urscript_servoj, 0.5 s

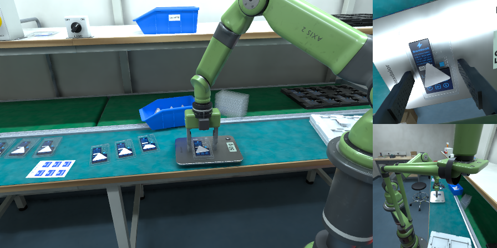R joints 2 58 93 -9 34 36, 449 -20 26, 0 0 -100, -73 -68 0, 75. Camera 23 581 490, 57 -69 -45, -78 -63 -2
servoj([0.0436, 1.0072, 1.6211, -0.1525, 0.5971, 0.6263])
rq_move(72)

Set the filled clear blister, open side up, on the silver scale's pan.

servoj([0.0441, 0.8932, 1.6763, -0.1709, 0.6659, 0.6074])
